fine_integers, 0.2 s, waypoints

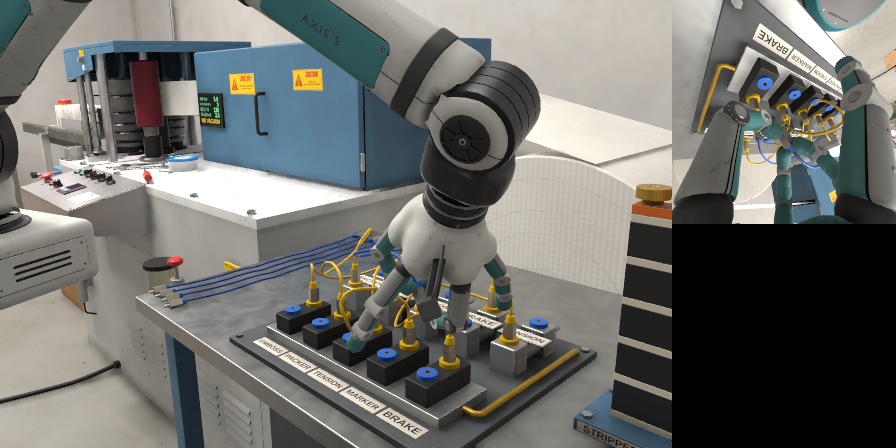R 265 -525 941, 40 37 -84, 50 68 54, 21, tips 0 -17 132, 89 -29 145, 11 15 133, -11 15 133, -90 -29 145. Base. Camera -288 -756 1189, 82 50 -26, 51 -86 -3
26538,-52534,94082,9095,26262,7343,2056,0,-1693,13167,8931,-2878,14500,1120,1505,13313,-1143,1537,13289,-8967,-2923,14475,0,0,0

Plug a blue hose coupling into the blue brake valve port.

26566,-52548,94156,9100,26265,7335,615,0,-1225,12803,8974,-2901,14472,431,1200,12915,-572,1188,12877,-8936,-2908,14490,22,-78,1
